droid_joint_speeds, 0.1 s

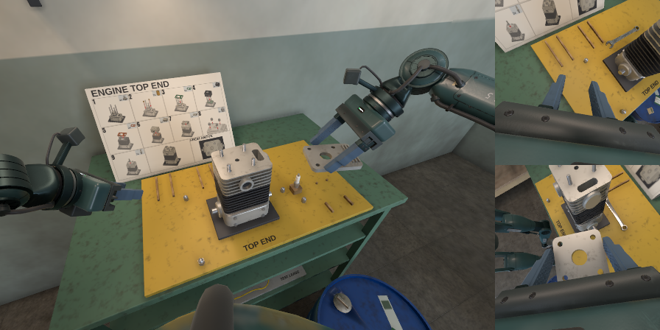R joints 83 66 -74 101 -60 76 -54, 451 -218 231, 2 63 -78, 100 -3 0, 81. L joints 93 74 -100 131 -119 48 38, 452 210 166, 58 -34 -74, -50 -86 0, 40. Torso joints 376. Base. Head -7 41. Camera 113 -11 512, 75 -9 -66, -12 -99 0

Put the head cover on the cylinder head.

[0.22, -0.65, -0.08, -0.15, -0.04, 0.02, 0.22, 0.35, 0.00, 0.00, 0.00, 0.01, -0.01, 0.00, 0.01, 0.63, 0.001, 0.000, 0.000, 0.00, 0.00, 0.00]
